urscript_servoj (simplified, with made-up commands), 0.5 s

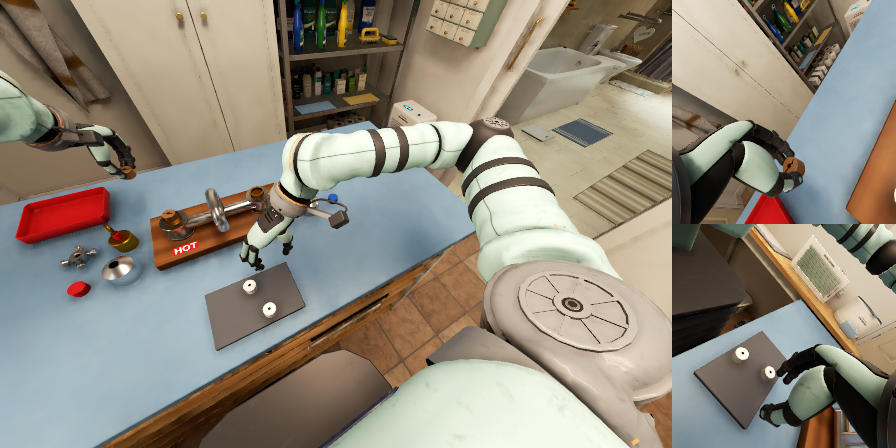R joints 78 64 -64 127 114 -64 1, 371 -66 85, 0 0 -100, -5 100 0, 39, tips 13 13 105, 20 65 105, 5 65 106. L joints 103 52 -87 77 100 -60 52, 665 131 138, -1 -1 -100, -95 30 0, 17, tips 13 -24 104, 20 -54 105, 6 -55 105. Torso joints 212. Base. Camera 148 -41 467, 49 -36 -79, -49 -87 8
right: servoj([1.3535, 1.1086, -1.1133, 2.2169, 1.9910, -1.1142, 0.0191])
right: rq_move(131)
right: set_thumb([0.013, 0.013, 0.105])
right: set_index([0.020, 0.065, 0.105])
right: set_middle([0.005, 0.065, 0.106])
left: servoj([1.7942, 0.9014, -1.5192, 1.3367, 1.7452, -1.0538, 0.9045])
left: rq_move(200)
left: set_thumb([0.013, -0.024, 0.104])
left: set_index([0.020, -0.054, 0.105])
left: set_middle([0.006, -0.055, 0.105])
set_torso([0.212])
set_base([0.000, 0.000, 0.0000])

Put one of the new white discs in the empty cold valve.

right: servoj([1.3673, 0.9509, -1.1756, 2.3218, 1.8980, -1.1235, 0.0693])
right: rq_move(130)
right: set_thumb([0.013, 0.014, 0.105])
left: servoj([1.6129, 0.8938, -1.4351, 0.9879, 1.8102, -0.9642, 0.5451])
left: rq_move(246)
left: set_thumb([0.014, -0.035, 0.101])
left: set_index([0.019, -0.048, 0.103])
left: set_middle([0.005, -0.050, 0.103])
